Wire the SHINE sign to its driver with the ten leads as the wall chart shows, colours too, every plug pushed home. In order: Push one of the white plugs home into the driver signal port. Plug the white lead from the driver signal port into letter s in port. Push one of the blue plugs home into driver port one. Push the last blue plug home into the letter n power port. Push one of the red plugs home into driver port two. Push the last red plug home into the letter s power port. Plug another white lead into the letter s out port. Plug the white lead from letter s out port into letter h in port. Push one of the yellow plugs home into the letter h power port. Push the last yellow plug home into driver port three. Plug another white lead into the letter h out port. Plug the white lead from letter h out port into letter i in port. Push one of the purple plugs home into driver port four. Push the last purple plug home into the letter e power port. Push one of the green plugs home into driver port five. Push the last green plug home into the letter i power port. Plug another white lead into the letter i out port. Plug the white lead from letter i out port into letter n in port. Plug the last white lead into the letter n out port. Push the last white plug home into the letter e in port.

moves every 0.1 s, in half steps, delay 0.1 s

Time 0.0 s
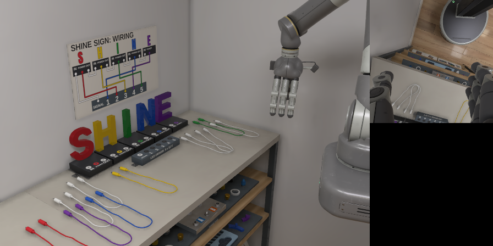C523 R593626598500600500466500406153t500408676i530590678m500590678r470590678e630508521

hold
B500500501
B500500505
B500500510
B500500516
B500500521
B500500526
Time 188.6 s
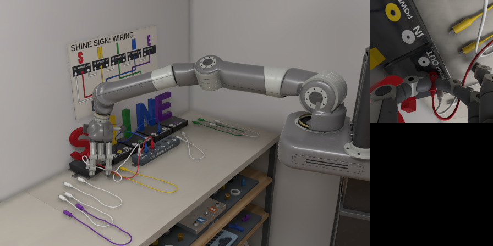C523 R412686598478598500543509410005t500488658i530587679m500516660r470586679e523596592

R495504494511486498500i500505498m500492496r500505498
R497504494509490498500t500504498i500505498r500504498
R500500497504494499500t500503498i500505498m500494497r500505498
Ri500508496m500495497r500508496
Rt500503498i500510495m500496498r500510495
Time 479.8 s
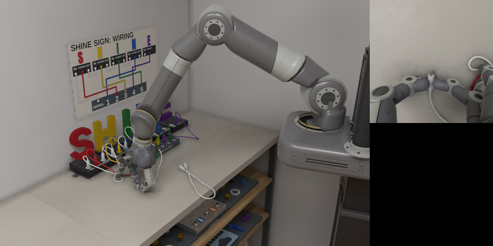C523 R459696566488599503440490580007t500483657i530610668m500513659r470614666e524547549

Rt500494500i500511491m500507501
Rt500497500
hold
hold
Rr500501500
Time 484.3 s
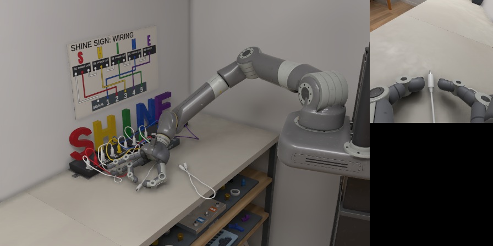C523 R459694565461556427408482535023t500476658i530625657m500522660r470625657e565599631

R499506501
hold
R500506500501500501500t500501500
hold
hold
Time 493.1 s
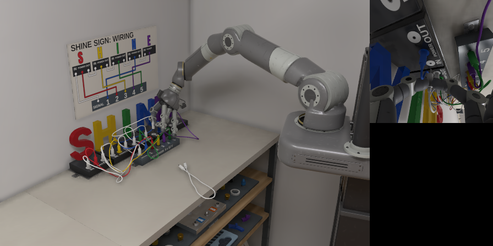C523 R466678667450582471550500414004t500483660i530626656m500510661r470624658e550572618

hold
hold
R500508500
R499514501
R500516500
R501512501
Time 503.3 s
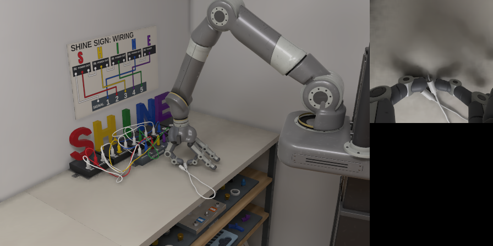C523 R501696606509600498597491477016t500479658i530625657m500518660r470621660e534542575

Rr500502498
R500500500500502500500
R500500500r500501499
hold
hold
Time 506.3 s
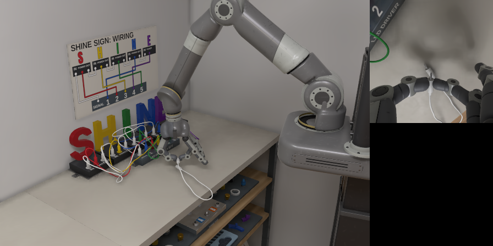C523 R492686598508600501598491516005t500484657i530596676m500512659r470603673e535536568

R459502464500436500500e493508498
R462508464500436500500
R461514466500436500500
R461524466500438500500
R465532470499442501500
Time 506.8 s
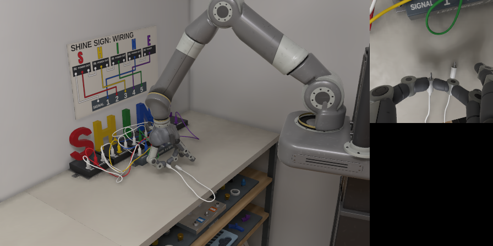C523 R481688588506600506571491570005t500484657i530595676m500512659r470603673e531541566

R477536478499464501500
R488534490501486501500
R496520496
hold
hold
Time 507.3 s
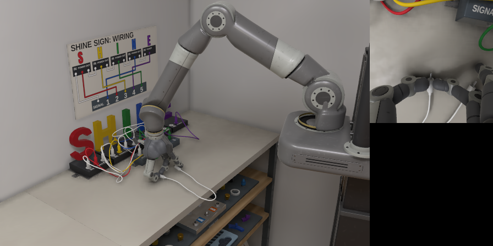C523 R476696584505600508552490585005t500484657i530597675m500512659r470603673e528545565

hold
Ri500498501m500486492r500503498
R500502500497500500500t500504498i500499500m500493497r500502499
Rt500499500i500501500m500499500r500501500
Rt500498500i500500501m500502500
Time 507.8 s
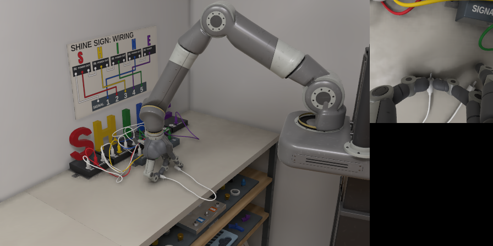C523 R476696584505600508552491585005t500484658i530597675m500512660r470603673e528546566

Rt500497500i500499500m500503500
Rt500496500i500499500m500505500r500499501
Rt500493500i500508495m500508500r500507496
R500500500t500495500i500516491r500513491
Ri500518489r500515489
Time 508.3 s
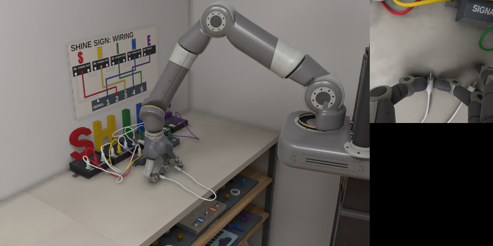C523 R476696584505600508552491585017t500478658i530602673m500519660r470606671e528546566

Ri500517488r500513490
Ri500512491r500509492
Rr500506494
Ri500503497r500504496
R500498500i500501499
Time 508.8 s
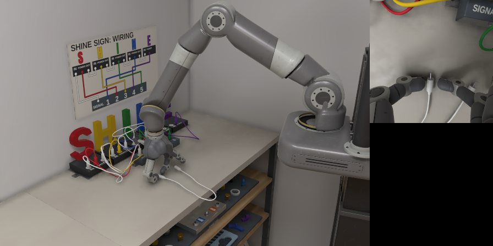C523 R476696584505600507552491585022t500476657i530623659m500521660r470622659e528546566

R500496500i500503497
R503482500
R508462500
R520456501505502506500i500504496
R528464501515506516500
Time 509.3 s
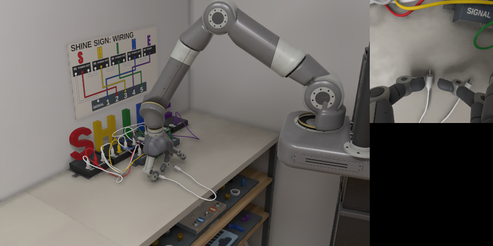C523 R477690584504600508553491585022t500476658i530622660m500521660r470624657e532539564

R531470501519510521500e527450440
R531472499520510522500i500504496e524456429
R531476501520510522500
R527482500519508518500
R521490500516506515500
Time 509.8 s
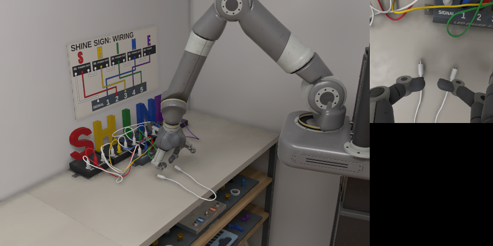C523 R485682585486596525562489578022t500476658i530622660m500521660r470624657e537529544

R518494499516506515500
R518494502518508514500
R518494502518508514500
R517494501518506514500
R518496502519506515500e506552379
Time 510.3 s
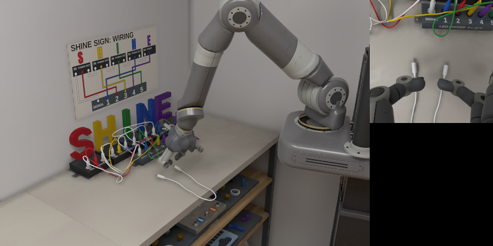C523 R490680585475588539568487572022t500476658i530622660m500521660r470624657e538535515

R521498502525508518500e509572367
R522498504529510520500e515590362
R522498507529510520500
R522502507529508520500e531614374
R517506509529508517500e538626381
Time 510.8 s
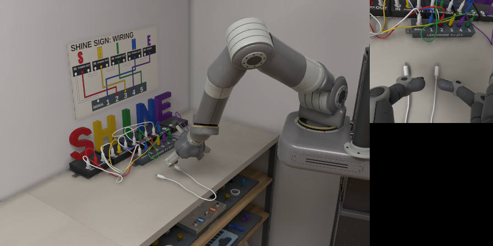C523 R496679587465572560576485563022t500476658i530622660m500521660r470624657e543557482

R509508510530508516500e543636396
R502508509521506511500e534602431
Re518550470
R501502501501500501500e506514492
Re501502499
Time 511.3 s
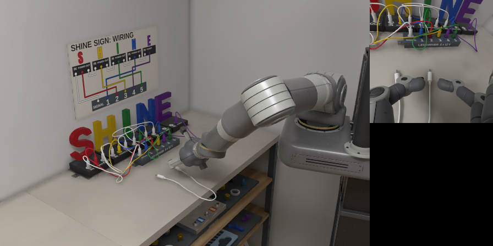C523 R497680589461557573581482557022t500476658i530622660m500521660r470624657e549577467

hold
R499500501
R494516517
R487538536501500499500e456532526
R485550540e447538537
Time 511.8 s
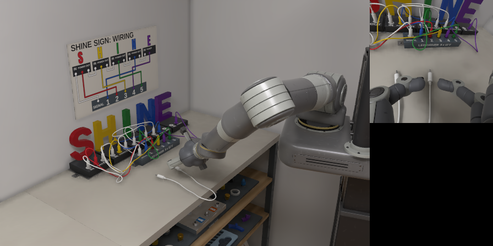C523 R496682591461556573580482557022t500476658i530622660m500521660r470624657e545581470

R487550531e456536535
R493540520e472534523
R498532510500500500500e487532509
R498522504e493518504
R500514500
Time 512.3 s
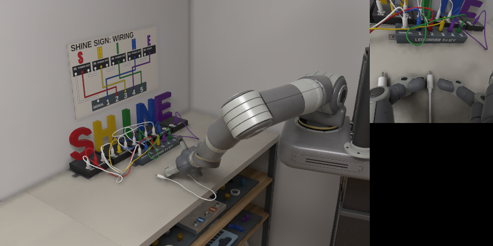C523 R494694598461556573580481556022t500476658i530622660m500521660r470624657e538590475

R500508500
hold
Rt500499501
hold
Rt500501501i500503497m500499500
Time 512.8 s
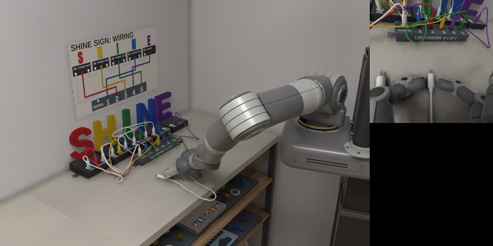C523 R494694598461556573581483557022t500477657i530622660m500521660r470624657e537590476

Rt500505500m500495500
hold
Rm500495500
Rt500504500m500495500
Rm500495500
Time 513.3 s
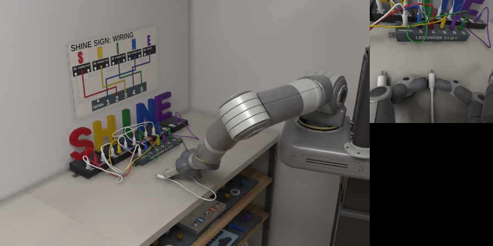C523 R493695597461556573581483557013t500480658i530621660m500516660r470624657e537589476

Rt500499500m500495500
Rt500498500m500495500
Rm500495500
Rm500495500
Rt500505498i500503498m500495497r500499501
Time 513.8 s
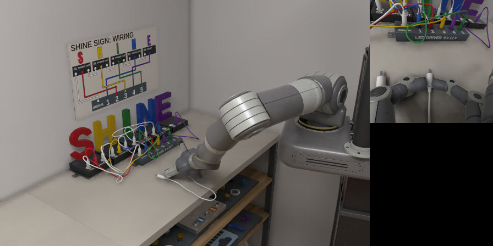C523 R494695598461556573581483556007t500480658i530621660m500509660r470624657e537590476

Rt500513493i500500499m500484488r500496504
Rt500522487i500496503m500472477r500493506
Rt500525484i500492506m500467471r500492506
R503504500t500526483i500492506m500465470r500492506
Rt500526482i500492506r500492506
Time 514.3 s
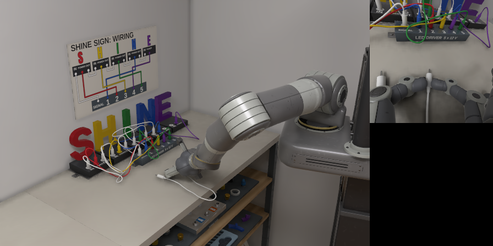C523 R493695598461556573581482557005t500481658i530617663m500509660r470617663e537590476

Rt500526482i500492505r500492505
Ri500492505r500492505
Ri500492505m500464469r500492505
Ri500504498r500504498
Ri500518487r500517486
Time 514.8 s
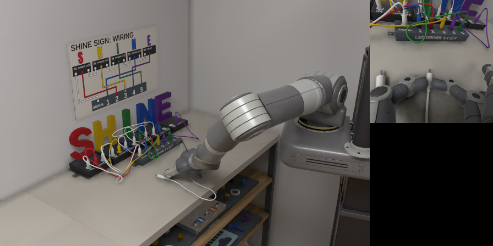C523 R494694598462556573580481556005t500481659i530605671m500509660r470611667e538590475

Ri500520485r500520483
Rr500516485
Rr500506495
Rr500498502
Rr500496504
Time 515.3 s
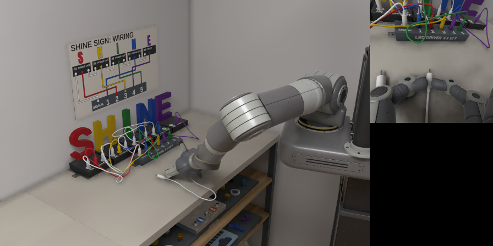C523 R494694598461556573580482556005t500482659i530626656m500509660r470629652e537590475

hold
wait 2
R500478503
R500446506499502499500
R498416513494508497500
R496402522490516495500
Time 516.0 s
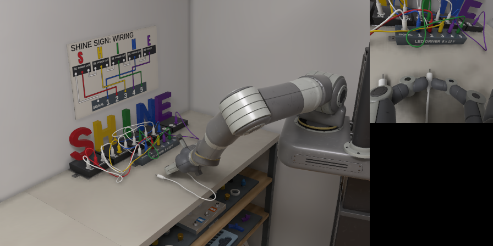C523 R494687598463557573581482556005t500482659i530626656m500509661r470627654e537577478

R493402534482526492500
R491408543475536490500
R491416552469544490500e496390593
R490428555465546491500e489400618
R489432562462548494500e488414635
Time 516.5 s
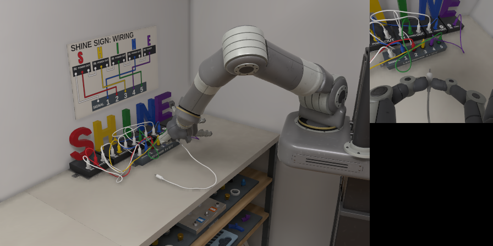C523 R492662609489574566593485532005t500482659i530626656m500509661r470627654e537545501

R489440565462548497500e485438638
R490450566460548501500
R490458566460550504500
R490464569460550507500e473510616
R490472569461548511500e475522615
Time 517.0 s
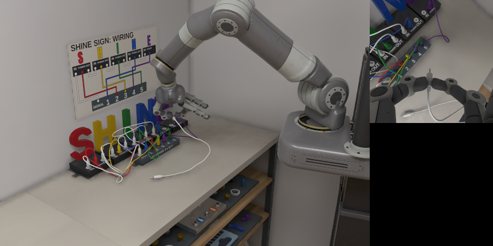C523 R490648625513593534599489491005t500482659i530626656m500509661r470627654e531537535

R490478569461548514500e483524624
R491484573461548519500
R492492578461550525500
R492498580462552529500
R492508586463556534500
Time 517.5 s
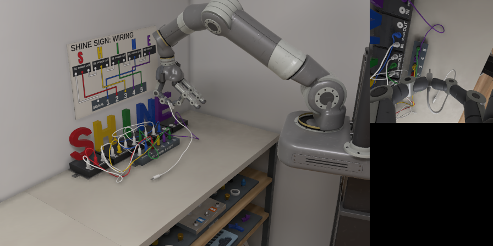C523 R487643644503600493586494450005t500482659i530626656m500509661r470627654e530544570

R490520593466558539500
R488540600470560547500
R486558597474558548500
R485576587483548540500
R481590574489534529500
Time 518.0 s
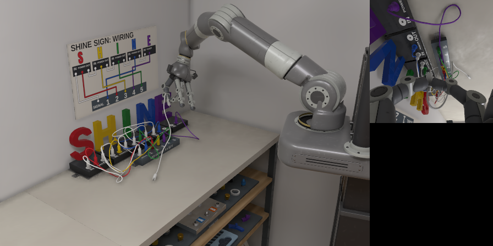C523 R483652670458587475550499413005t500482659i530626656m500509661r470627654e539558600

R479604557496516517500
R481604542501506507500
R485586522
R491558508
R496530501
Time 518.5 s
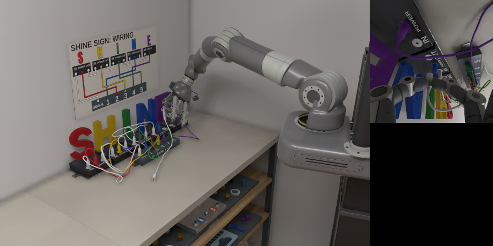C523 R478676682448582477540500409005t500482659i530626656m500509661r470627654e541579612

hold
hold
hold
R500508500499502499500
R499514501496502498500
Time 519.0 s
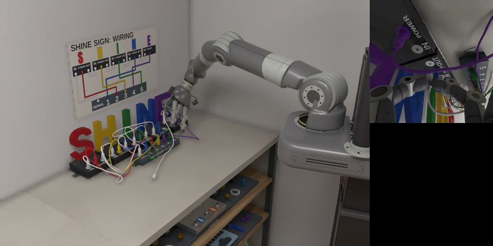C523 R478678682447582478540501408005t500482659i530626656m500509661r470627654e541580612

R499516501
R499512501
R501510499
R501510499
R500510500
